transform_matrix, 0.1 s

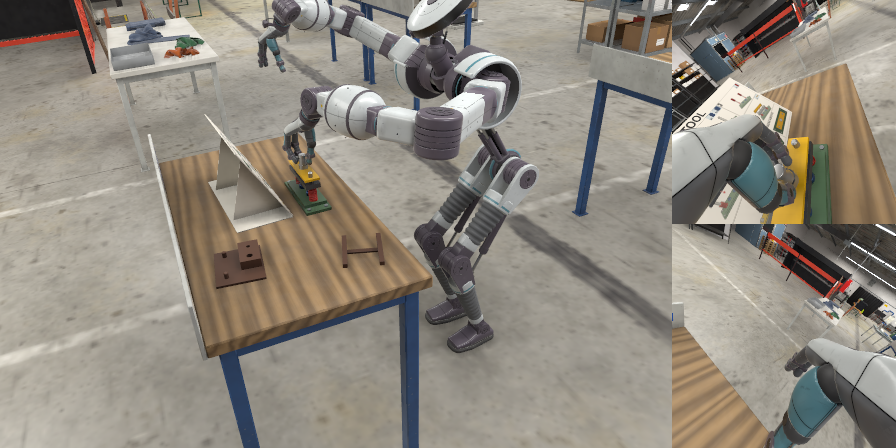R 592 -517 334, 1 1 -100, 31 -95 -1, 119, tips 21 -14 152, 30 130 154, 6 130 155. L 657 2 148, -1 1 -100, -52 85 2, 27, tips 21 -34 153, 34 -82 155, 9 -82 154. Base. Camera 1108 1621 894, -27 -81 -52, -93 36 -8
right matrix: 0.949 0.315 0.008 0.592 0.315 -0.949 0.012 -0.517 0.012 -0.009 -1.000 0.334; gripper: 0.119; thumb: 0.021 -0.014 0.152; index: 0.030 0.130 0.154; middle: 0.006 0.130 0.155
left matrix: -0.852 -0.524 -0.015 0.657 -0.524 0.852 0.012 0.002 0.006 0.018 -1.000 0.148; gripper: 0.027; thumb: 0.021 -0.034 0.153; index: 0.034 -0.082 0.155; middle: 0.009 -0.082 0.154
base: 0.000 0.000 0.000

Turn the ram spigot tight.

right matrix: 0.949 0.315 0.007 0.592 0.315 -0.949 0.012 -0.517 0.011 -0.009 -1.000 0.333
left matrix: -0.648 -0.761 -0.010 0.656 -0.761 0.648 0.003 0.001 0.004 0.009 -1.000 0.148; gripper: 0.026
